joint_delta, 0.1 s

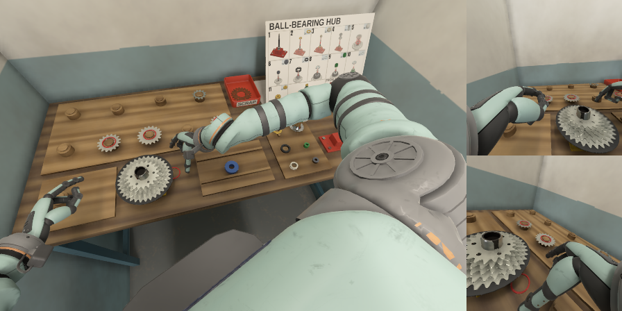R joints 48 62 -69 124 38 -59 116, 427 -116 67, 0 45 -89, 100 -1 0, 61, tips 13 -11 103, 13 89 103, 5 37 63. L joints 0 25 -13 137 50 -70 66, 389 110 137, 17 -69 -71, -98 -5 -18, 0, tips 27 -66 80, 24 -92 102, 4 -34 54. Torso joints 282. Base. Camera 94 -43 578, 41 -34 -84, -58 -81 5

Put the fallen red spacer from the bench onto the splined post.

R489481497485483499501491t500507501i499488497m500500500 Lt500500500i500501500m500500500 B500500500
